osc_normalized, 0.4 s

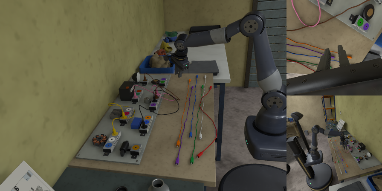R 541 -188 136, 17 -31 -93, 68 -65 34, 21. Base. Camera 372 1089 684, 26 -85 -46, -96 -24 -11

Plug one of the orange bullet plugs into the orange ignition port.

[-0.128, -0.281, -0.033, -0.251, 0.256, 0.276, 0.62, 0.000, 0.000, 0.000]
